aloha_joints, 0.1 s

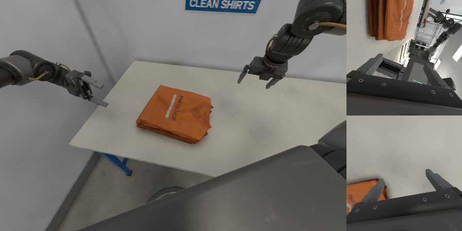R joints 148 66 -138 121 -84 3 -7, 442 -510 214, 25 -18 -95, -59 -81 0, 110. L joints 98 24 -119 58 -36 93 -55, 568 141 210, -57 -77 -31, -18 -25 95, 110. Torso joints 668. Base. Head -18 52. Camera 122 -23 557, 59 -19 -79, -31 -95 0
[1.717, 0.423, -2.077, 1.011, -0.633, 1.615, -0.955, 1.00, 2.581, 1.149, -2.403, 2.104, -1.458, 0.058, -0.122, 1.00, 0.668, 0.000, 0.000, 0.000, -0.313, 0.907]

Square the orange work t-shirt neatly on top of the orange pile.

done
